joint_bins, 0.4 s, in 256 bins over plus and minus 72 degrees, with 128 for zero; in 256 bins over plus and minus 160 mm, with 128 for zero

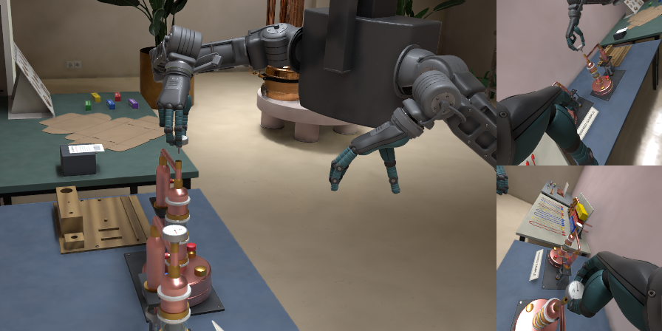R joints 67 51 -57 119 68 -76 27, 511 -129 407, -1 2 -100, 82 57 1, 33, tips 18 23 124, 24 71 125, 6 71 125, -10 43 56. L joints 4 57 16 131 89 -91 -18, 390 300 397, 0 0 -100, -58 82 0, 96, tips 15 12 123, 21 -106 124, 4 -106 125, -13 -107 122. Torso joints 412. Base. Camera 1390 920 851, -68 -64 -35, -70 71 5

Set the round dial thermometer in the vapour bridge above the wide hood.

124 129 127 127 128 133 122 49 127 128 128 128 128 128 128 128 128 128 128 128 128 128 128 128 128 128 128 255 128 128 128 128 128 128 128 128 128 128 128 128 128 128 128 128
